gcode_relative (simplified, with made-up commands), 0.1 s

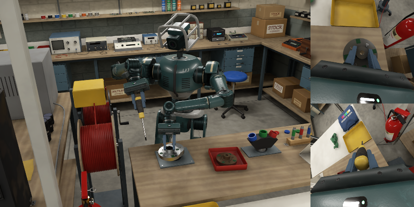R 674 -25 400, 57 36 -74, 24 -93 -27, 29. L 618 95 163, 68 19 -71, 27 -96 0, 33. Base. Camera 1789 441 962, -86 -30 -42, -32 95 -3

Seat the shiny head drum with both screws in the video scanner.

T1 G91 G1 X0.0 Y0.0 Z0.0 A0.0 B0.0 C0.0 S0.0
T2 G91 G1 X-19.7 Y-2.5 Z2.1 A0.0 B0.0 C-7.3 S0.2
